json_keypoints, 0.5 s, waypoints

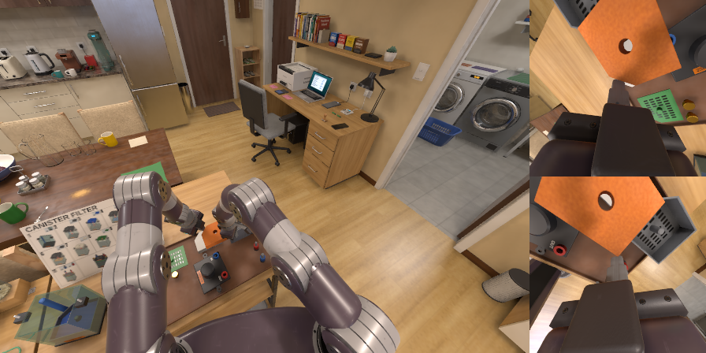R 495 58 895, 15 -6 -99, 93 -32 16, 0. L 551 205 897, 31 -12 -94, -86 39 -33, 0. Base. Camera 26 -10 1687, 71 -10 -69, -14 -99 0
{"right": {"points": [477.3, 65.5, 1013.7, 486.0, 61.0, 893.7, 504.6, 54.6, 897.0]}, "left": {"points": [514.1, 219.8, 1009.9, 542.7, 208.7, 893.5, 559.9, 200.9, 900.1]}, "base": [0.0, 0.0, 0.000]}

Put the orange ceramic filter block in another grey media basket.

{"right": {"points": [548.0, 12.2, 1022.0, 558.5, 8.2, 902.1, 577.0, 1.7, 905.7]}, "left": {"points": [582.9, 162.5, 1014.9, 611.0, 148.5, 898.6, 628.1, 140.7, 905.5]}, "base": [0.0, 0.1, 0.000]}
